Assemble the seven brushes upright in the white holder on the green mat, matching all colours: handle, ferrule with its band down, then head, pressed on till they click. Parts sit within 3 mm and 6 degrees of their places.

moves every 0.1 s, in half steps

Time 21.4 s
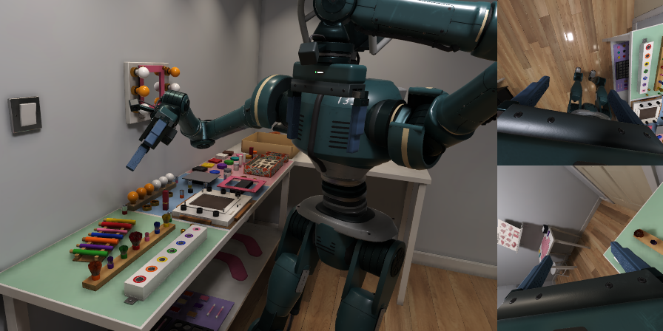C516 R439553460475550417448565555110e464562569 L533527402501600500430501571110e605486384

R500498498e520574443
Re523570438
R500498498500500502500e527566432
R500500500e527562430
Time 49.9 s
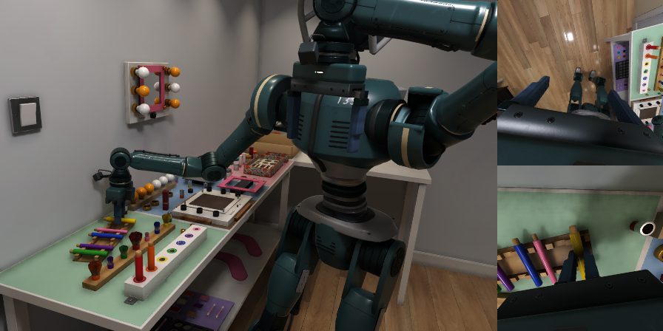C516 R401628534493600501508500600014e475584555 L533527402501600500430501571110e605486384

R500434500502500517500
R503416497503500521500
R510412486502500527500
R518420476501500531500
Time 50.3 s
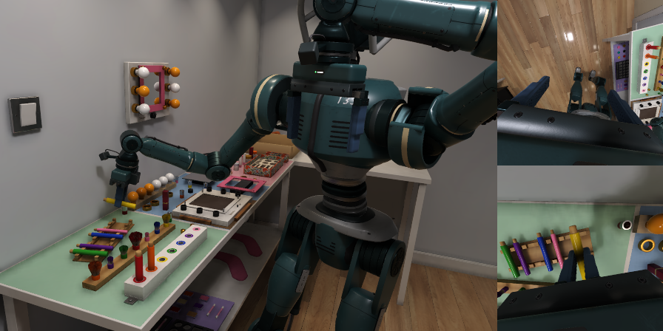C516 R402611532476597502508500600014e479584559 L533527402501600500430501571110e605486384

R523442462502500535500
R528466453502500535500
R532484444502500535500
R537490441501500537500
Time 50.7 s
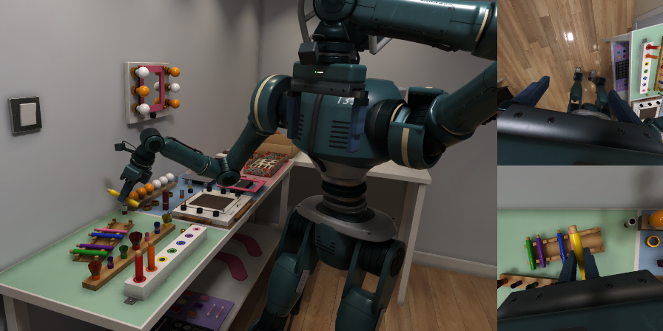C516 R408605522452588504508500600014e487589560 L533527402501600500430501571110e605486384

R537490441503500538500
R537488441504500536500
R537490441502500535500
R537490441501500537500
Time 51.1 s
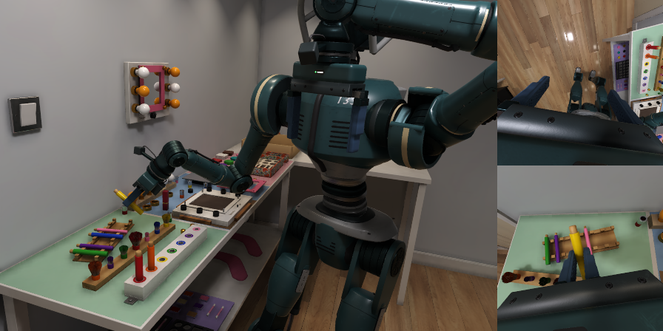C516 R415603511433574505508500600014e497594558 L533527402501600500430501571110e605486384

R536490445501500537500
R535490447501500537500e535514492
R537490447502500535500e531512489
R540490446502500535500e531512483
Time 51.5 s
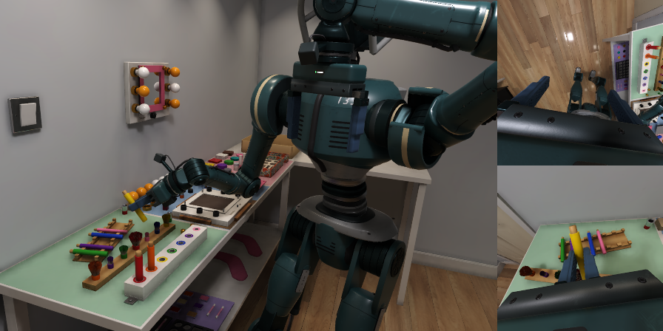C516 R424600498414551506507500600014e504598556 L533527402501600500430501571110e605486384

R551492434503500532500e533516467
R559494424504500528500e532518454
R567496417502500527500e532518446
R567500419501500529500e531514450
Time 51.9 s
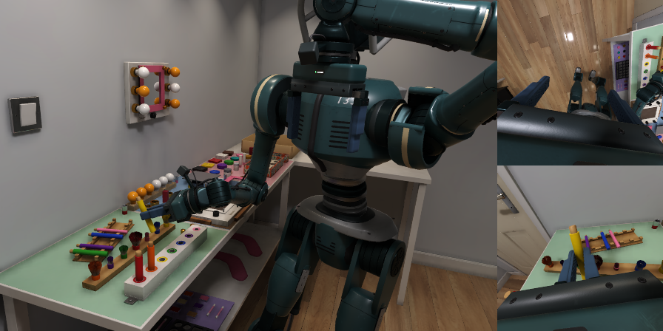C516 R436599482405532507507500600014e511601547 L533527402501600500430501571110e605486384

R563504425501500529500e528510453
R557508435501500529500e520508460
R539516458503500523500
R517522479502500517500
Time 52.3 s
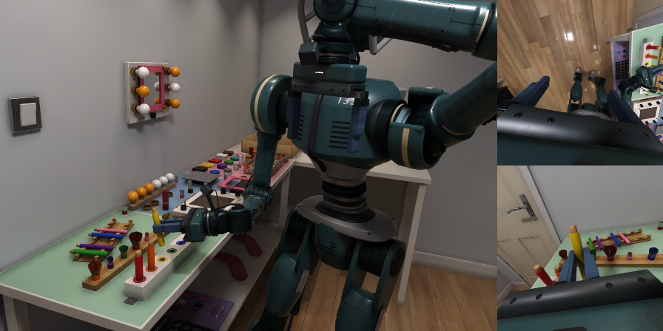C516 R446602470401513507507500600014e515603539 L534527402501600500430501571110e605486384

R503516495
hold
R500500502500500500500
hold
hold
R500500500
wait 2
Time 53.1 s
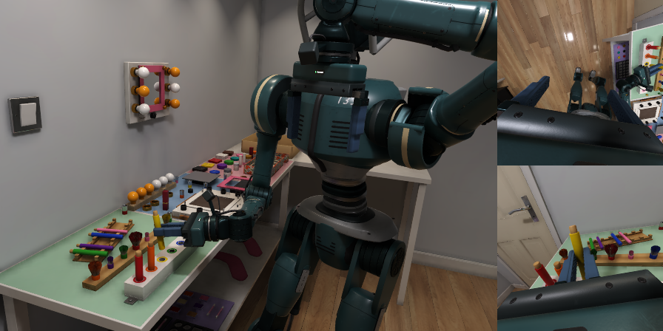C516 R447603470401511507507500600014e515603539 L533527402501600500430501571110e605486384

R504510499502500511500
R509520498501500521500
R511526498503500523500
R508524500504500519500
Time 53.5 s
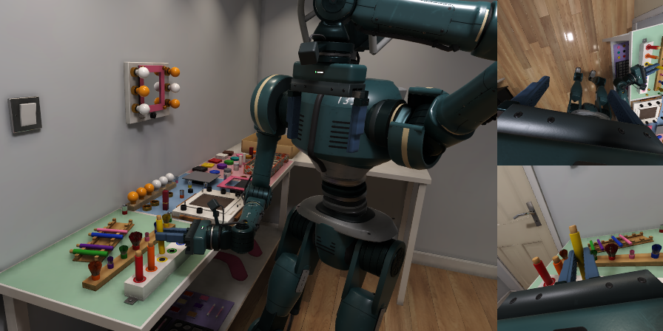C516 R448606469400500507507500600014e515603539 L533527402501600500430501571110e605486384

R504522499502500511500
R500518500
R500518500500500500500
R500520500
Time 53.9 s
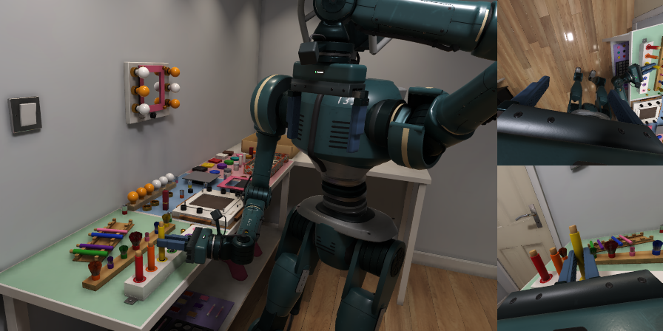C516 R448611469400495507507499600014e515603539 L533527402501600500430501571110e605486384

hold
R500504500
R500500500
hold
R500504500
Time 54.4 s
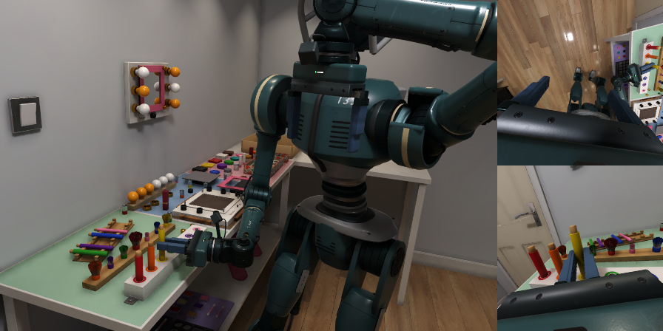C516 R449612469400495506506499600014e515603538 L534527402501600500430501571110e605486384

R500518500
R500532500
R500532500
R500520500
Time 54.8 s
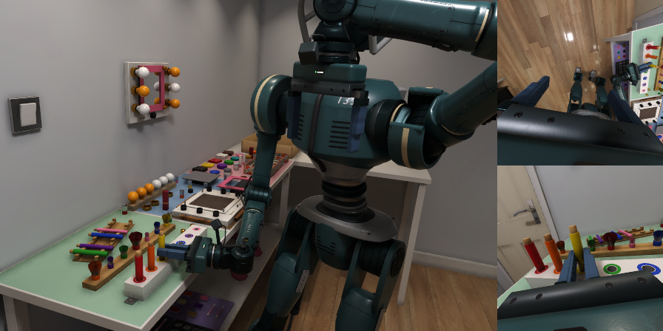C516 R449617469400495506506499600014e515603537 L533527402501600500430501571110e605486384

R500510500
R500504500500500500510
R500502500500500500508
hold
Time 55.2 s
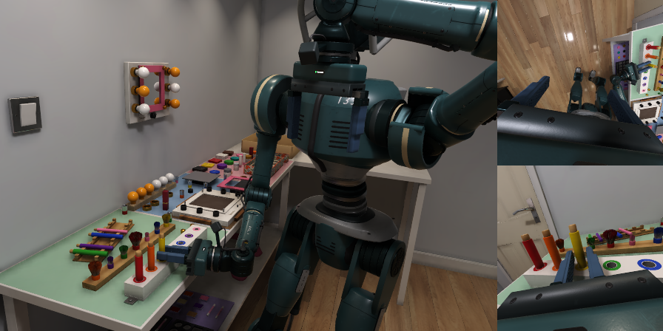C516 R449619469400494506506499600022e515603537 L533527402501600500430501571110e605486384

hold
R502498500
R508484500
R519468498500500498500
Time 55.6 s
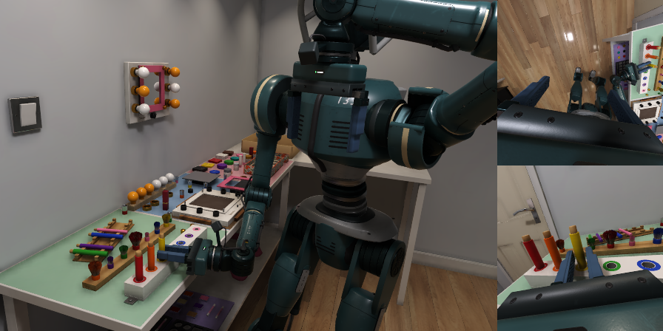C516 R449617469400494506506499600022e515603537 L533527402501600500430501571110e605486384

R525448498500500492500
R527436498497500485500e514500512
R516434500498500475500e504498507
R504440501498500467500e503500497
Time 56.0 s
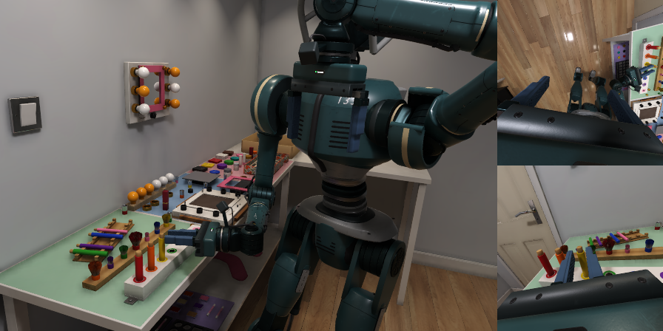C516 R454605469400506507507499600022e518603539 L534527402501600500430501571110e605486384

R491450502497500462500
R483460502497500462500
R468476503497498462500
R455492508497500462500
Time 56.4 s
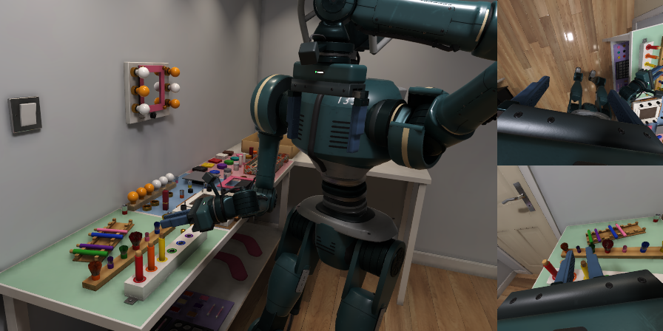C516 R450597470406533506506500600022e518603535 L534527402501600500430501571110e605486384

R439506512499500463500
R429514514499500463500
R423520514497500460500
R418522515497500460500e441488463
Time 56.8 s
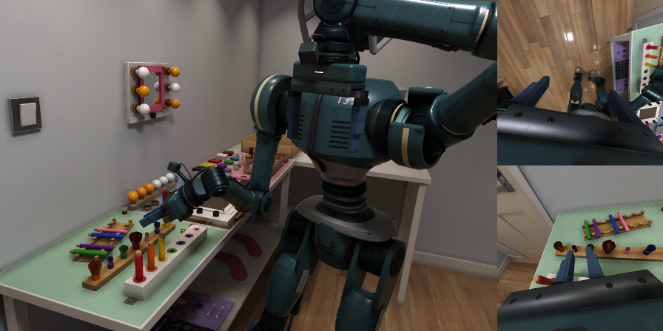C516 R436600473419558506507500600022e512603528 L534527402501600500430501571110e605486384

R414520516497500460500e432484465
R411518518497500462500e426478464
R407518519497500462500
R405518518499500463500
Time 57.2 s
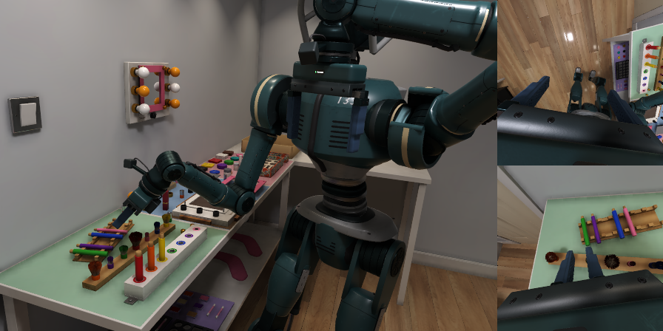C516 R418604477438578505508500600022e497598520 L534527402501600500430501571110e605486384

R405520520497500460500
R411524518497500460500
R431534514497500462500
R454544512499500463500
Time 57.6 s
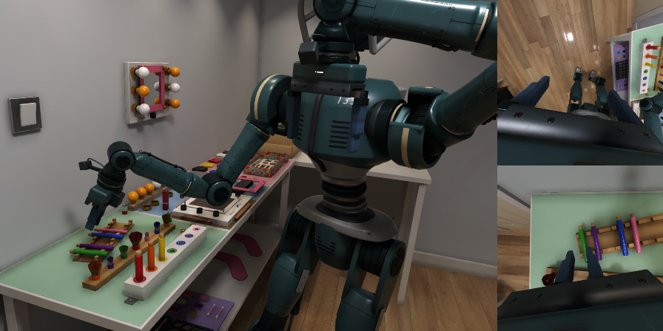C516 R401608480460591503508500600022e479588514 L533527402501600500430501571110e605486384

R475554508499500463500
R488554505498500467500
R495546503498500473500
R498532501498500481500
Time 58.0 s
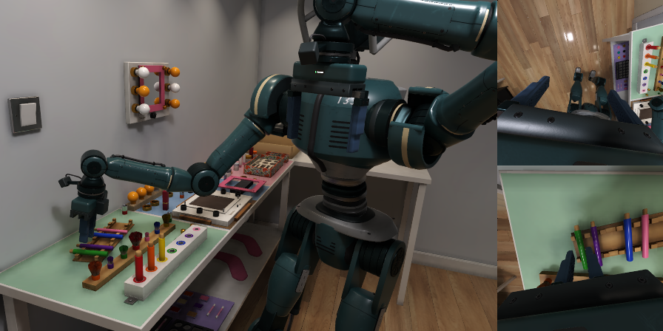C516 R396620482487599501508500600022e471580511 L533527402501600500430501571110e605486384

R500516500
hold
hold
hold
hold
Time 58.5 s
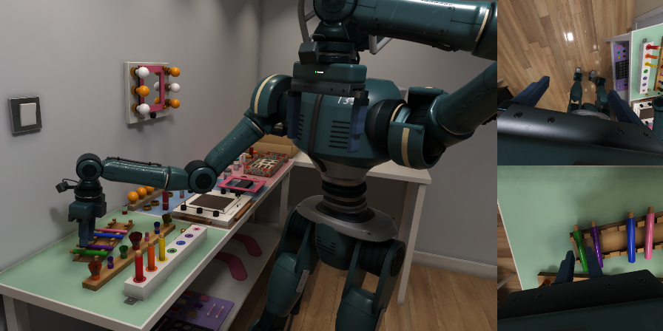C516 R396622482490600501508500600022e470579510 L533527402501600500430501571110e605486384

R504512501500500498500
R506526501
R504538501
R500542500
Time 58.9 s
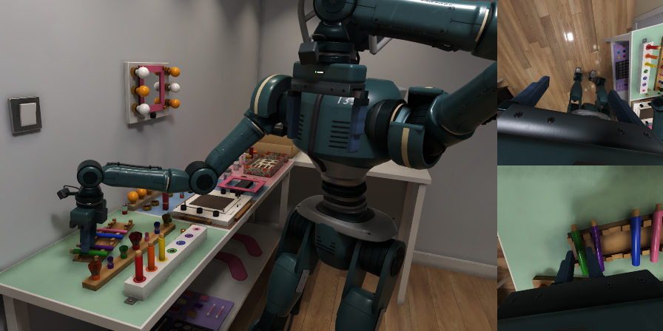C516 R397627482491600501508500600022e470580511 L533527402501600500430501571110e605486384

R500532500
R500516500
hold
hold
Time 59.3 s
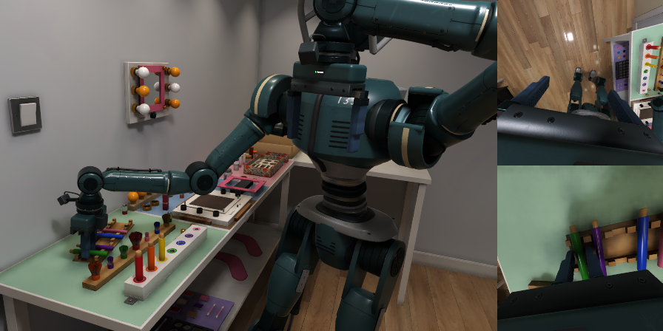C516 R397631482491600501508500600022e470580511 L534527402501600500430501571110e605486384

R500500500500500500478
hold
hold
hold
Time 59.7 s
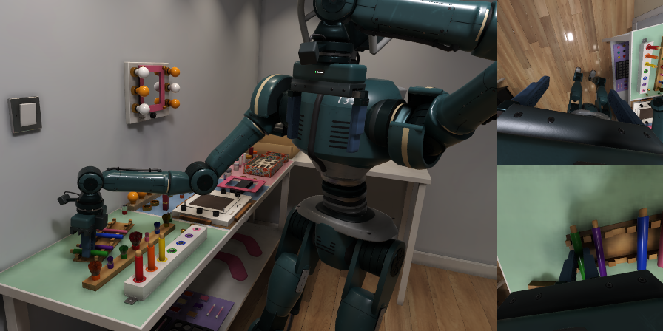C516 R397631482491600501508500600014e470580511 L533527402501600500430501571110e605486384

hold
hold
R502482500501500506500
R502458499501500515500
R503430497502500525500
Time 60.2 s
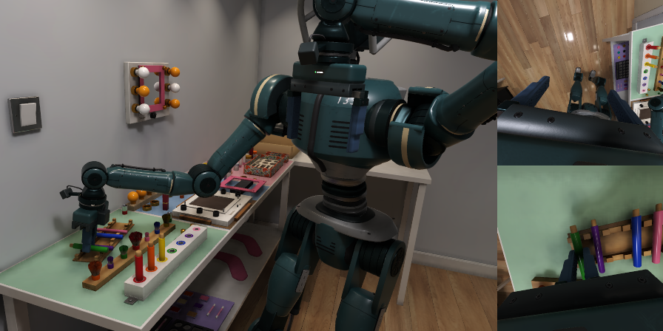C516 R397625482484599501508500600013e472582511 L533527402501600500430501571110e605486384

R505410497503500532500
R515410499504500536500
R527422498503502538500
R542444498503502538500
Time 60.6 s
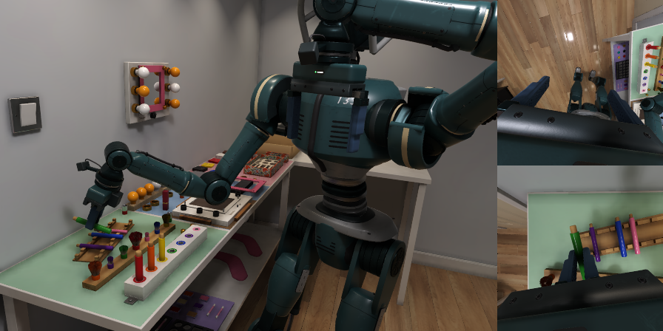C516 R401607481459591504509500600013e480589514 L533527402501600500430501571110e605486384

R551464500503504538500
R560478500503504538500
R564482501503504540500
R566482499505504540500
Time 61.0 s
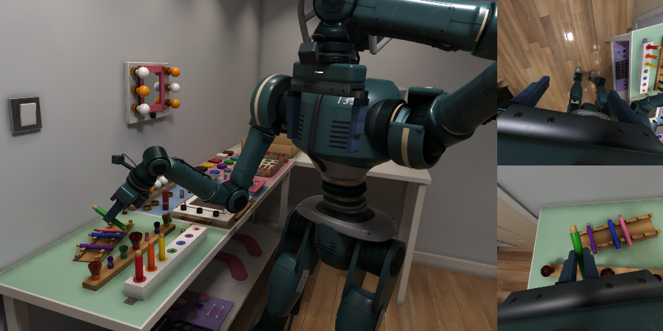C516 R414602481435576507511500599013e494597521 L533527402501600500430501571110e605486384

R564484501505504538500
R562486500503504538500
R561488502503504538500e558516549
R571490503505504538500e558512551
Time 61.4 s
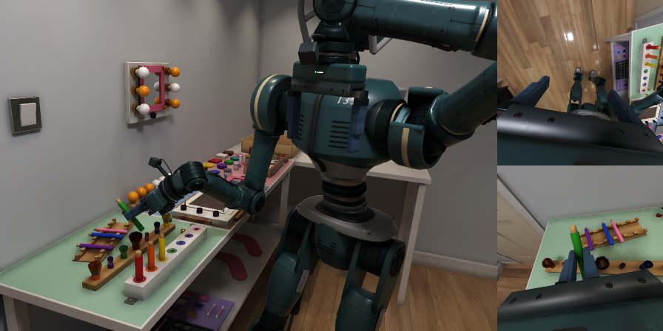C516 R427599481417555511513500599013e508602530 L533527402501600500430501571110e605486384

R581492505505506538500e560508549
R585496504505506538500
R581500505507506539500
R567508504507504539500
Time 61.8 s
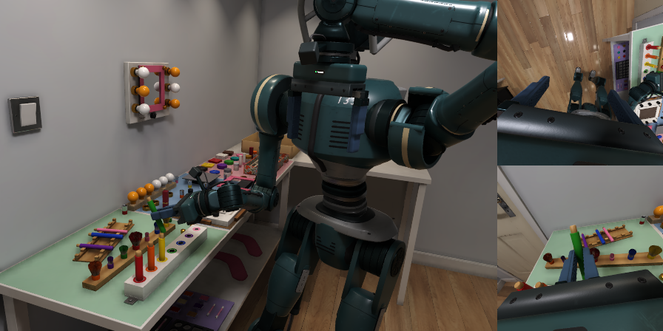C516 R444598482406529516517500599013e520603539 L534527402501600500430501571110e605486384

R552518504506504536500
R532524504504502528500
R514528501504502519500
R504518501
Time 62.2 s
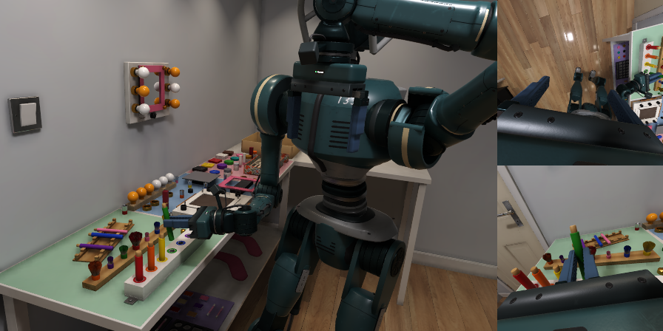C516 R451603482402511518518500598013e524602544 L533527402501600500430501571110e605486384

hold
hold
R498500500500500500500
hold
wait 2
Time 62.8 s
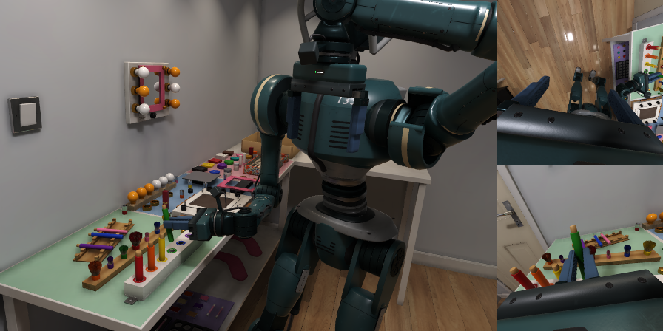C516 R450603482402511518518500598013e524602544 L533527402501600500430501571110e605486384

R506508499503500513500
R511518498505500524500
R511524497506500526500
R507522496505500524500
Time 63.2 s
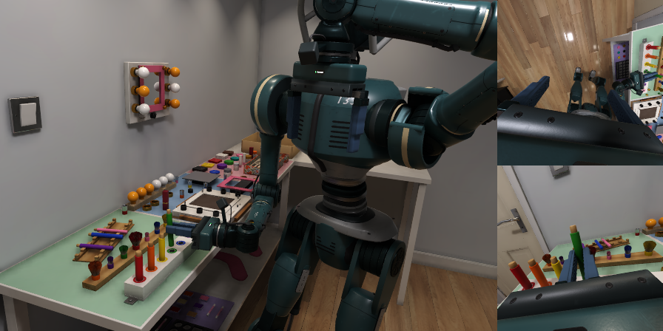C516 R452607481402495518518499598013e523602544 L533527402501600500430501571110e605486384

R504520499505500515500
R502518500
R500518500
R500520500
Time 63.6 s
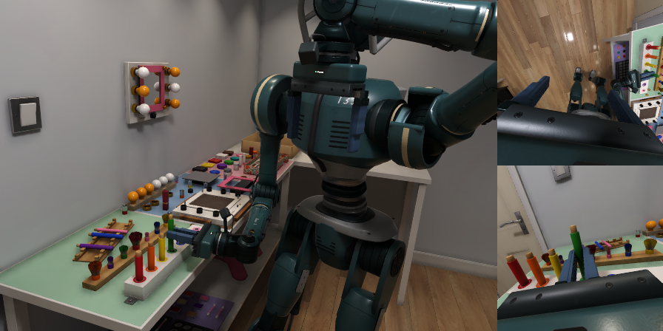C516 R453610481402489517518499598013e522603544 L534527402501600500430501571110e605486384

R500516500
hold
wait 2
R498512500
R498508500
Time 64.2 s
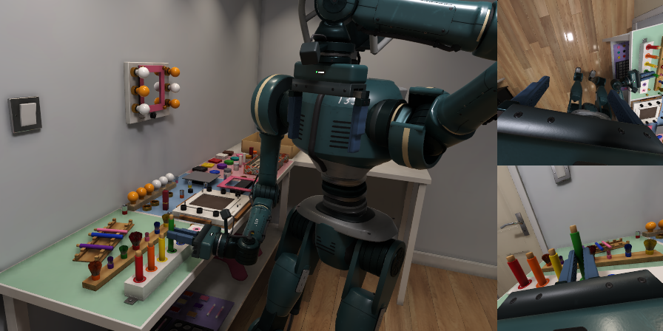C516 R453610481402488517518499598013e521603543 L534527402501600500430501571110e605486384

R500506500
R500506500
hold
hold
R500508500
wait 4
R500508502
R502508500
hold
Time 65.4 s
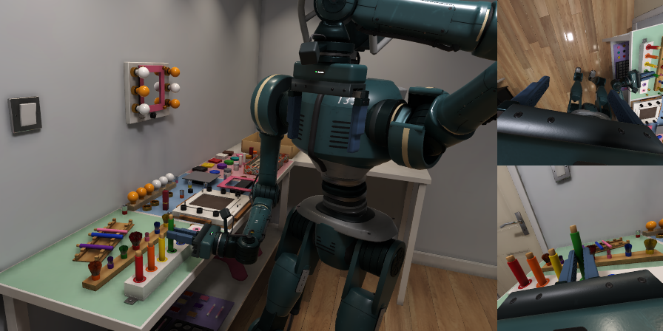C516 R453610481402489517517499598013e522603544 L534527402501600500430501571110e605486384

R500506498
R500508498
R499508498
hold
R498508500
R496508501
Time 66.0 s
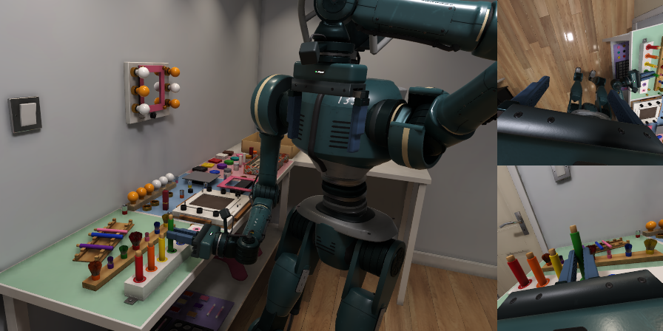C516 R453610481402489517518499598013e522603543 L534527402501600500430501571110e605486384

R497506503
hold
R499508506
R501508506
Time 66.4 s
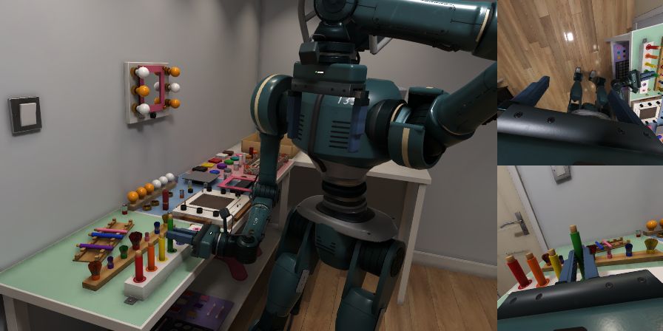C516 R452610481402489517517499599013e522603544 L534527402501600500430501571110e605486384

R502508507
R505508505
R506508501
hold
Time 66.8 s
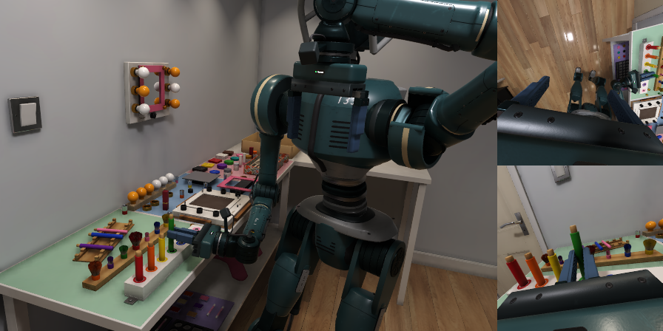C516 R453610482402489517517499598013e522602544 L534527402501600500430501571110e605486384

R505508497
R505508495e495500497
R506508493499500496500
R503508495
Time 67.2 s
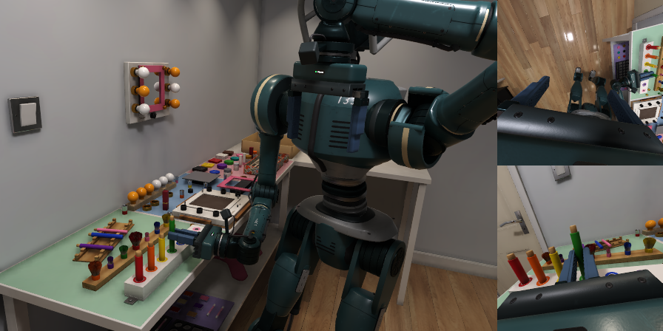C516 R454611481402490517517499598013e521603544 L534527402501600500430501571110e605486384

R498502500
R498502501
R498504501
R500508500500500498500
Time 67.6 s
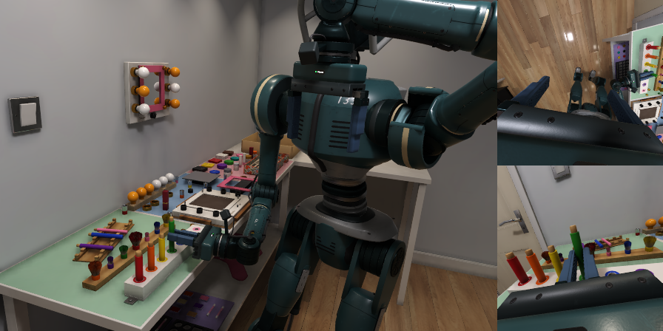C516 R453612481402491517517499598013e521603544 L534527402501600500430501571110e605486384

R500510500
R500512500499498498500
R500510500
R500510500499500498500
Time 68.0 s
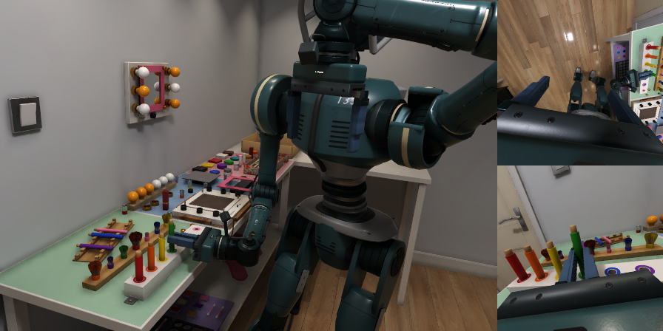C516 R453614481402492516517500599013e521602544 L533527402501600500430501571110e605486384

R500510500
R500510500499500498500
R500510500
R500512500
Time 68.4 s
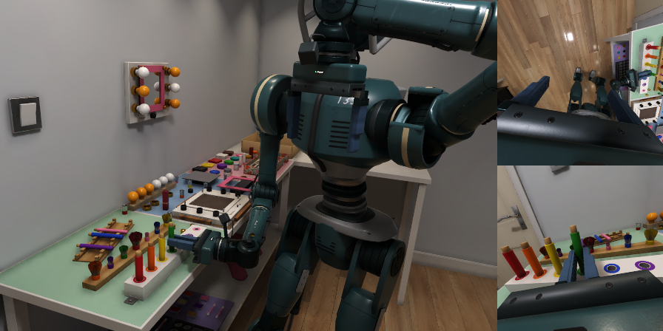C516 R453616481402494517517500599013e521603543 L533527402501600500430501571110e605486384

R500510498500500498500
R500510498
R500510498499498498500
R500510500499498498500
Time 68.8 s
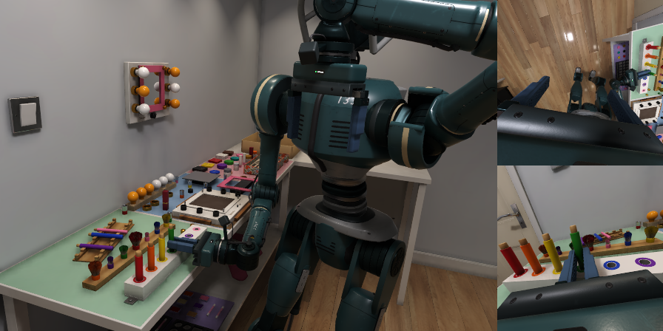C516 R453617481402494516516500599013e521603543 L534527402501600500430501571110e605486384

R500510500
R500512500
hold
R500508500501500496500
R500508500500500498500
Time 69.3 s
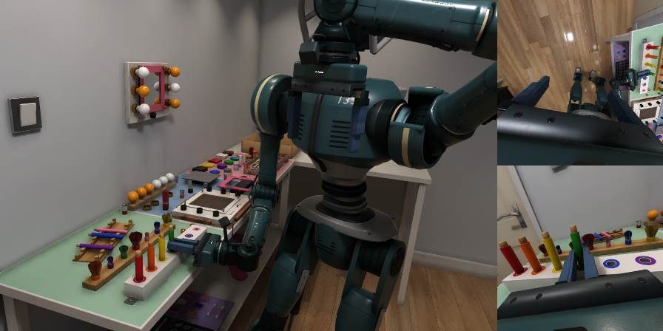C516 R453618481402493516516500599013e521603543 L534527402501600500430501571110e605486384

R500510500
R500510500500500498500
R500512500
hold
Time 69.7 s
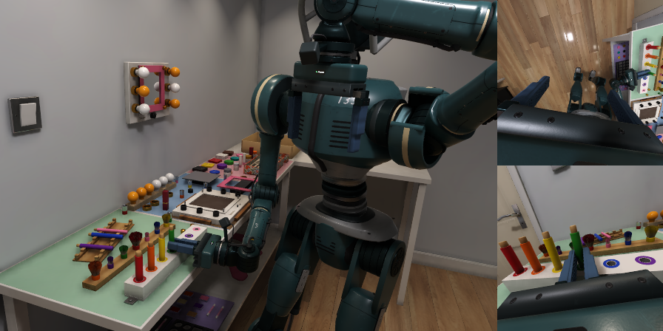C516 R453618481402492516516500599013e521603543 L534527402501600500430501571110e605486384

R498502500500500500500
hold
hold
hold
hold
